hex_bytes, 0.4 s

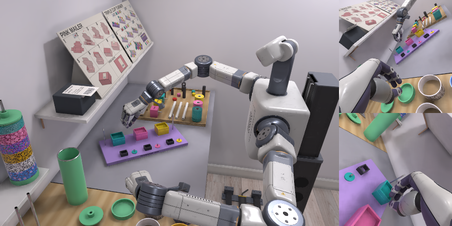R -197 752 1179, -32 95 4, -76 -24 -60, 4, tips 14 37 124, 24 56 125, 6 56 125, -10 40 66, -21 39 60. L -79 689 662, -12 94 32, 31 34 -89, 5, tips 15 -37 124, 24 -57 125, 6 -56 126, -10 -40 66, -22 -39 60. Base. Camera 861, 1 50 87, 100 -1 0

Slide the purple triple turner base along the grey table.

52FA89B106FD6F082AF54800800800800800800800800800800800800800800800800800800800800800F39800800800800800800800800800800800800800800800800800800
